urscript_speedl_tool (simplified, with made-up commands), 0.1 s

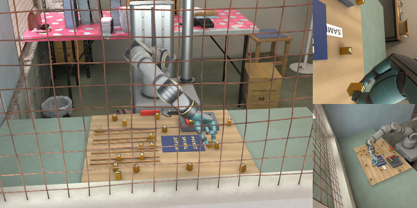R 166 661 1030, 24 87 -43, 85 3 52, 3, tips 13 29 104, 13 53 105, 5 36 56. Base. Camera 743, 0 45 89, 100 1 0

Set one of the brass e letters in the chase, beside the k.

speedl(in_tool([0.134, 0.207, -0.089, -0.52, -0.13, -1.35]), a=5)
rq_move(255)
set_thumb([0.000, 0.000, 0.000])
set_index([0.000, 0.000, 0.000])
set_middle([0.000, 0.000, 0.000])
set_base([0.000, 0.000, 0.00])
